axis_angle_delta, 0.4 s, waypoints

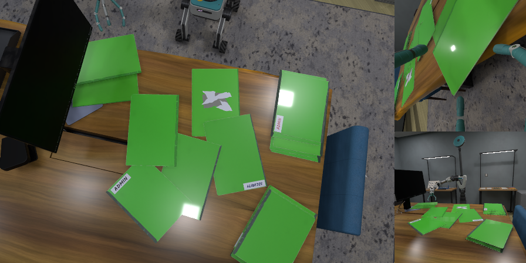R 705 -367 55, 77 46 -44, -38 -23 -90, 124, tips 0 -68 199, 59 34 200, -59 34 199. Base. Camera 1464 322 1418, -24 -6 -97, -28 96 1

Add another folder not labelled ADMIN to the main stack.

position: -0.2 2.9 -4.9; rotation: 0.51 -0.85 -0.13 8.2; gripper: 8.6; thumb: 0.0 2.1 0.0; index: -1.8 -1.0 0.0; middle: 1.9 -1.0 0.0
base: 0.0 0.0 0.0
